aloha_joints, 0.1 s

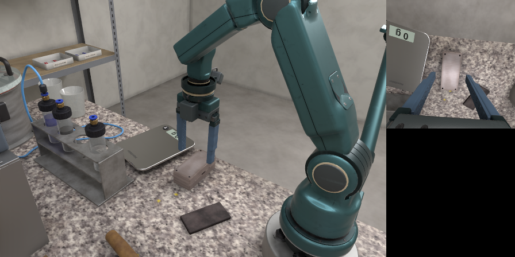R joints 4 25 103 0 52 -94, 280 -60 68, 0 0 -100, -100 0 0, 68. Camera -16 375 449, 49 -70 -52, -81 -59 3
[0.073, 0.439, 1.794, 0.003, 0.910, -1.645, 0.85]

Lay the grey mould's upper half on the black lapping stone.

[0.073, 0.463, 1.816, 0.003, 0.864, -1.642, 0.85]
